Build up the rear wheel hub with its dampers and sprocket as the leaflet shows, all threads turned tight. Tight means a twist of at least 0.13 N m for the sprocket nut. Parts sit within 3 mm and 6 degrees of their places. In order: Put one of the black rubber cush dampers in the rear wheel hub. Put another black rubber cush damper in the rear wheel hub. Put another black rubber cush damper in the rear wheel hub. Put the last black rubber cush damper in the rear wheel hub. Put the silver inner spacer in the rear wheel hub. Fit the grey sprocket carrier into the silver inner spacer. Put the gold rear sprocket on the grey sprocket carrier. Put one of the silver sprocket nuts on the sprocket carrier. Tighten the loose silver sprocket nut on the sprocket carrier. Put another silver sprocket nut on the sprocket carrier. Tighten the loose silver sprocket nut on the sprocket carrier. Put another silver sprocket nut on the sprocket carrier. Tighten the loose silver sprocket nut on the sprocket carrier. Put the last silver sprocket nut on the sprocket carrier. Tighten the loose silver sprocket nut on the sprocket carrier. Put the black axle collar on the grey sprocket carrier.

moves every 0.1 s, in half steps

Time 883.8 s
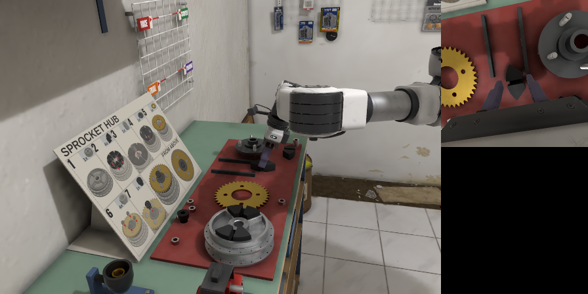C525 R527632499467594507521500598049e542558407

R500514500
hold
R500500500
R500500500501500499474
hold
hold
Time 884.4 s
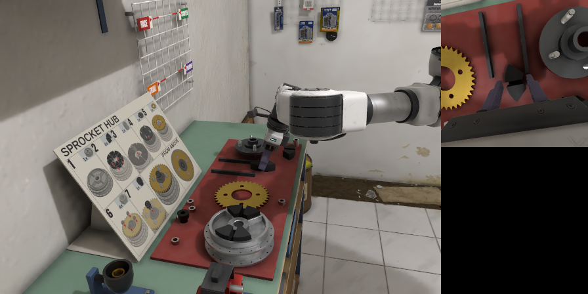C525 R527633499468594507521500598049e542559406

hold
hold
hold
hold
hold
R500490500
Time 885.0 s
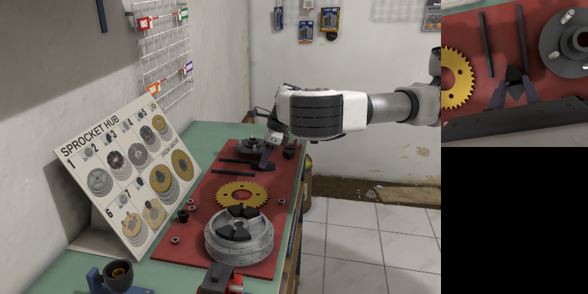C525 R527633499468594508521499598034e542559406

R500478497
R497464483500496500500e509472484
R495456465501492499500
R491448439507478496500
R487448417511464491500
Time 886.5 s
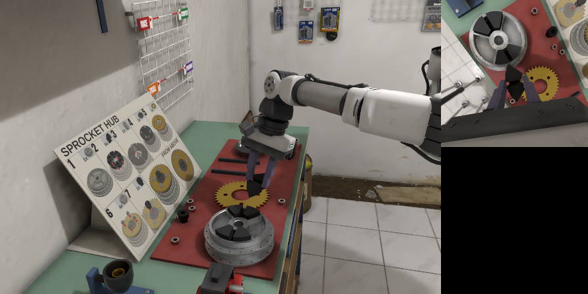C525 R516611430476596488417486554034e580549361

R488516387474456487500e504476504
R490520408480468489500e503484503
R492520438488480495500
R495514465493490499500
R498510485
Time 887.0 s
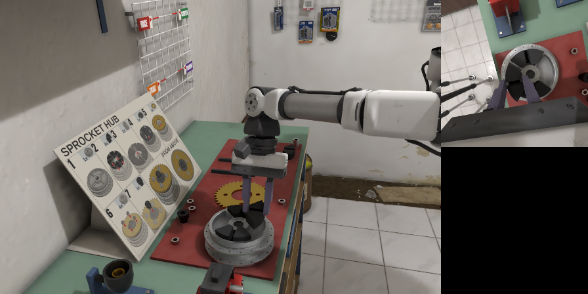C525 R514615409489595470405499531034e582547361

hold
hold
hold
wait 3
R500508497500498500500
R500516497
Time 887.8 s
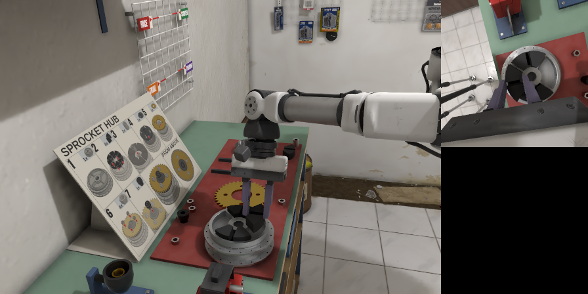C525 R514617408489594469405499531034e582547361

R499524499
R500524500
R500522500
R500518500
R500512500
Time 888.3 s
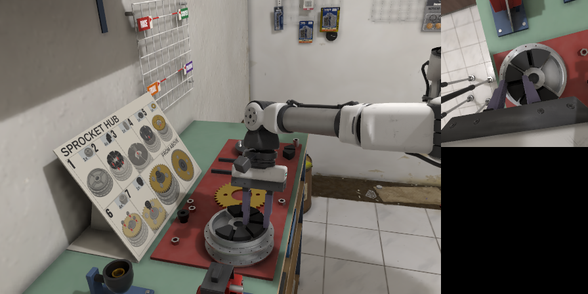C525 R514622408489594469405499530034e581550361

hold
hold
R500502500500500500510
hold
hold
hold
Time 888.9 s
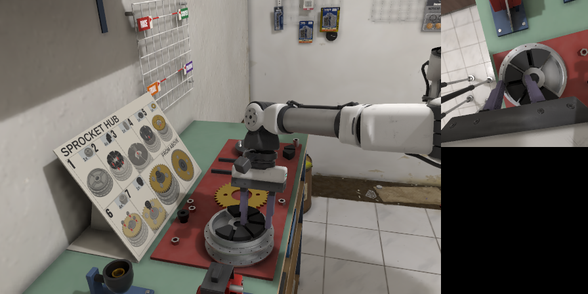C525 R513622408489594469405499530044e581551361

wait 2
R501490501
R502480504501500501505
R506474522
R514474549506500503500e489488509
R523476584514502508500e488492510
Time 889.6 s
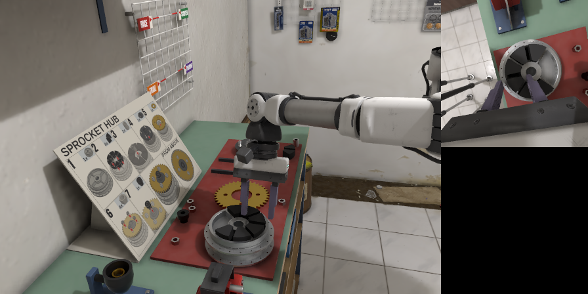C525 R515618413488595471405497530049e580549362

R532482609524502512500e489508506
R537488627532504516500e487526502
R537494636537504518500e483536503
R539500637536504517500e471538514
R540502636530504512500e456534524
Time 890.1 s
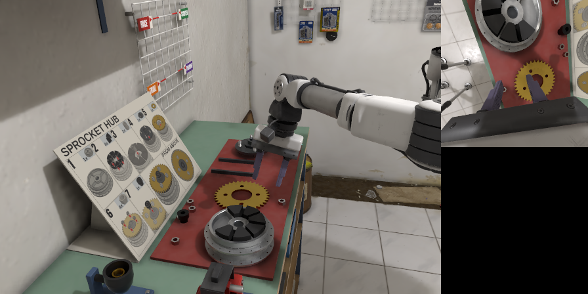C525 R524615445474596497408476530049e576554363

R543506636523504505500e434524548
R544510634517502499500e419518569
R544512631511500497500e412510585
R546514630507500493500
R547518626501500484500
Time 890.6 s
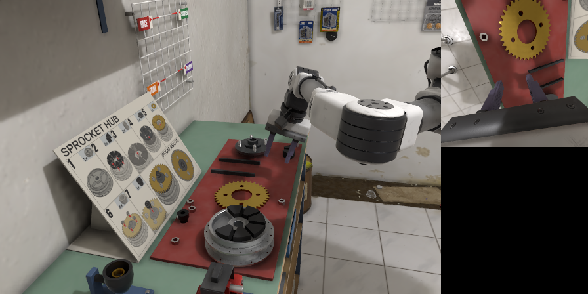C525 R535617480474596511408472527049e555558383

R548520624494500478500
R550524623489500473500e429512650
R550526620486500474500e444512651
R545530610488500478500e462516637
R540530598492500485500e477524615
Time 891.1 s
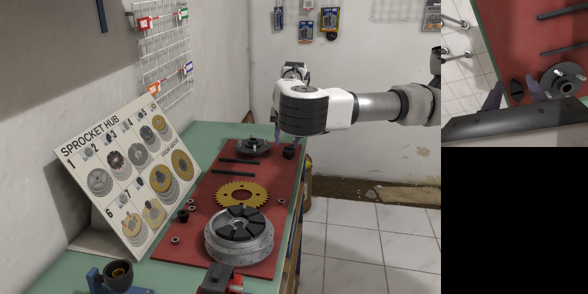C525 R548624511495600502404495528049e538562420

R528524570497500492500e486518580
R516516542e496512545
R505510518501500499500e499506518
hold
hold
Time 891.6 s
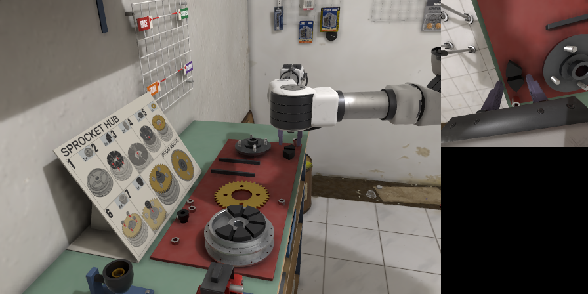C525 R552628522499600500404499528049e536565433

hold
hold
R500500500
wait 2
R500514500
R500528500
